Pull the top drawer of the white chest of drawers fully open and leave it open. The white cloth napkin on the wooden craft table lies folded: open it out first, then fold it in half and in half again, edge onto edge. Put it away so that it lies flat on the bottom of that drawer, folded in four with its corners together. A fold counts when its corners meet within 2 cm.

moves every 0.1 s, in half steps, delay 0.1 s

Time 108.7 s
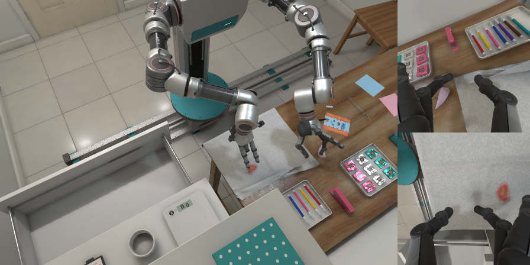C560 R546761382501600507549506413040t500470645i523603629m500528647r477603629e470692418 L621757372527568432404523485040t500530645i523398629m500472647r477400631e618694490

R478496447497500505500 L493496521503468519500
R478500447 L491496520505468520500
R478502447498500501500 L493496521506470518500
R477506451498500501500 L493494519504470517500
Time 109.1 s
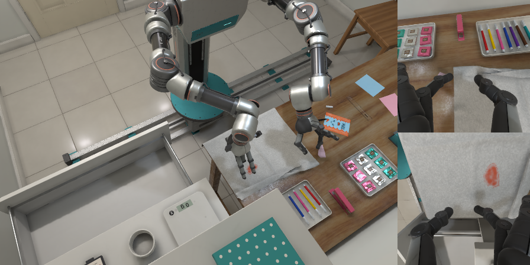C560 R541760370498600506549506413040t500470645i523603629m500528647r477603629e474692418 L620756376532574441408509462040t500530645i523398629m500472647r477400631e616690489

R480508456 L493494519503468519500
R482506463 L493494521503468519500
R486506472 L493494521503468519500
R494504484 L493494521505468520500
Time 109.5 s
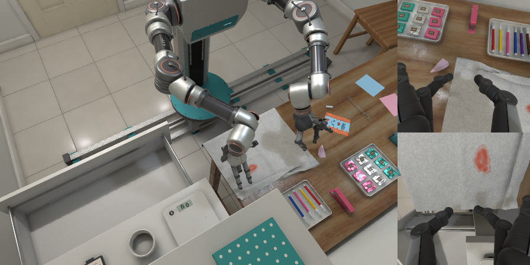C560 R536761361497600505549506413040t500470645i523603629m500528647r477603629e478695419 L618755381534580451419498441040t500530645i523398629m500472647r477400631e614688489

L493496521505470520500
L493496519504470517500
L495496519504468517500
L493496519503468519500
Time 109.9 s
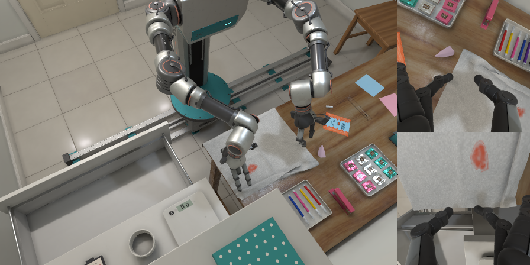C560 R536762359497600505549506413040t500470645i523603629m500528647r477603629e479696419 L617754386532586461437489423040t500530645i523398629m500472647r477400631e613688489

L493498519503468519500
L496500517503468519500
L494504515505470520500
L495506513505470520500
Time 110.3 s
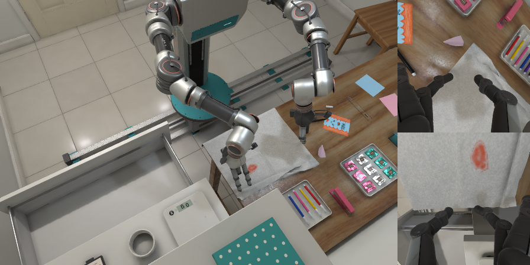C560 R536762359497600505549506413040t500470645i523603629m500528647r477603629e479696419 L615754390527591470459483410040t500530645i523398629m500472647r477400631e613688488

L493508513504468517500
L493510511504468517500
L493510511503470519500
L495510511503470519500
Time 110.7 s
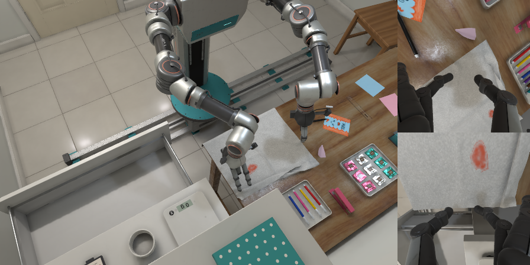C560 R536762359497600505549505413040t500470645i523603629m500528647r477603629e479696419 L613756393520596479484482403040t500530645i523398629m500472647r477400631e612691487

L495512511503468519500
L493512511503468519500
L493510511503468519500
L495510511503470519500
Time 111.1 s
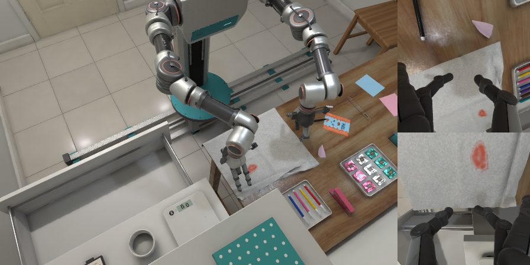C560 R536762359497600505549506413040t500470645i523603629m500528647r477603629e479696419 L612758395510598485511484402040t500530645i523398629m500472647r477400631e612695487

L495512511504470517500
L495510511504472517500
L496508509502474515500
L498508508503478513500
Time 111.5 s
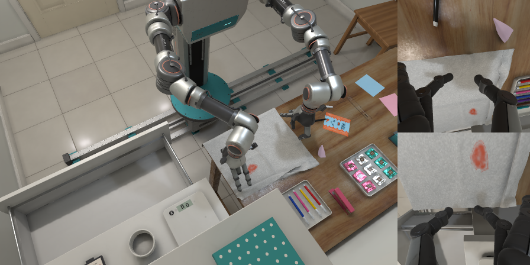C560 R536762359497600505549506413040t500470645i523603629m500528647r477603629e479696419 L611760398500599488534489407040t500530645i523398629m500472647r477400631e614698487

L496508507503482513500
L497506505501484511500
L499504506500488508500
L499502504501494504500
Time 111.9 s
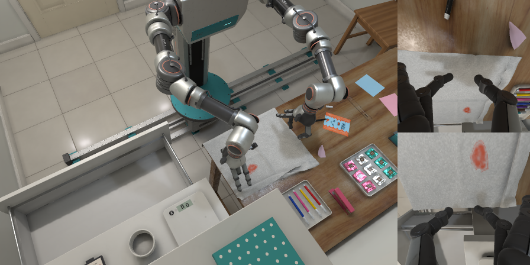C560 R536762359497600505549506413040t500470645i523603629m500528647r477603629e479696419 L610762399493599489548494412040t500530645i523398629m500472647r477400631e616699488

hold
L498500500500500500500
hold
hold
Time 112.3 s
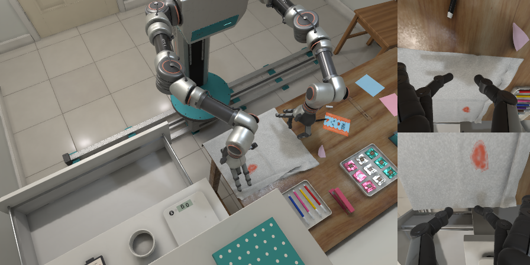C560 R536762359497600505549506413040t500470645i523603629m500528647r477603629e479696419 L609762400491599489549495413040t500530645i523398629m500472647r477400631e617700489

R498516500 L500518498500500498500
R499534498 L501534496501500494500
R497542495 L499540494503500495500
R499540498e504514501 L499538494503500495500
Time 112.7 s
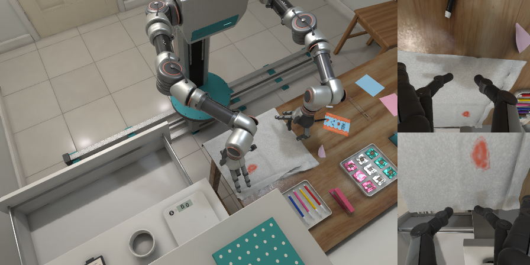C560 R536766359497600505549506413040t500470645i523603629m500528647r477603629e479698419 L610766399494599490549494413040t500530645i523398629m500472647r477400631e616702488

R499532498 L499532496
R498524500 L500526498501500496500
R500518500 L500518500
R500512498 L500512500
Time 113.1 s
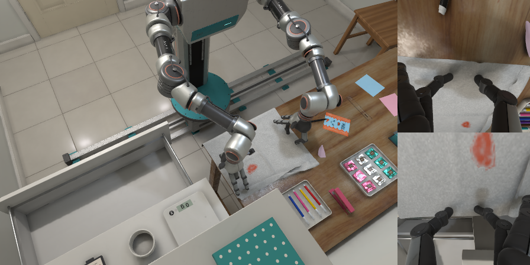C560 R535773359497600505549506413040t500470645i523603629m500528647r477603629e480701419 L610773398496600492549494413040t500530645i523398629m500472647r477400631e611707486

R500510500 L502510500
R500512500m500501500 L500512500
R500512500m500501500 L500512498
hold
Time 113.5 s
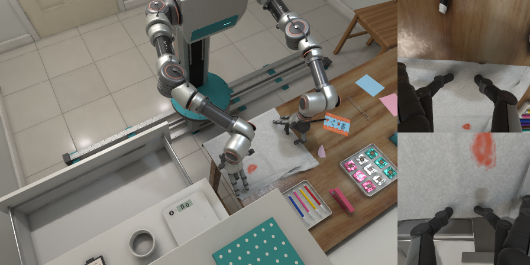C560 R535774358498600504549505413039t500470645i523603629m500527646r477603629e480702419 L609774399496600491549494413039t500530645i523398629m500473645r477400631e610708486

Rm500502501 Lm500498502
hold
Rt500503500m500500502 Lt500498500m500500502r500498498
Rt500505500m500497501 Lt500495500m500503501
Rt500505500
Rt500505500m500496501 Lt500495500m500503501
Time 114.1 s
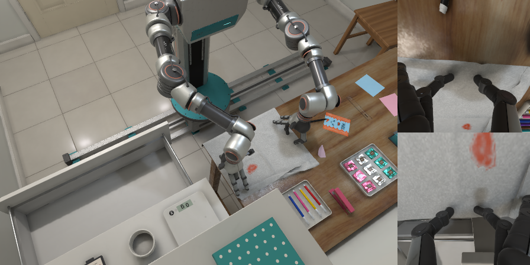C560 R535774358498600504549504413036t500473645i523603629m500526646r477603629e480702419 L609774399496600492549495413036t500528645i523398629m500474646r477400632e610708486

Rt500505500 Lt500495500m500503501
Rt500505500m500497501 Lt500495500m500503501
Rt500505500m500497501 Lt500495500m500503501
Rt500505500m500497501 Lt500495500m500503501
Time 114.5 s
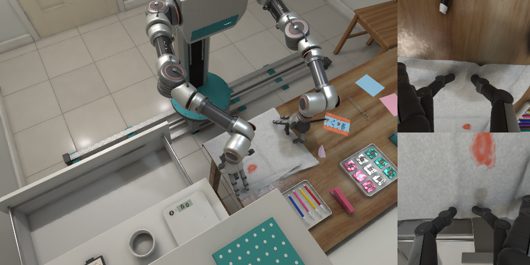C560 R535774358498600504549504413027t500478645i523603629m500523646r477603629e480702419 L609774399496600492549495413029t500522645i523398629m500476646r477401632e610708486

Rt500505500m500497501 Lt500495500m500503501
Rt500505500m500497501 Lt500495500m500503501
Rt500505500m500497501 Lt500495500m500503501
Rt500505500m500497501 Lt500495500m500503501
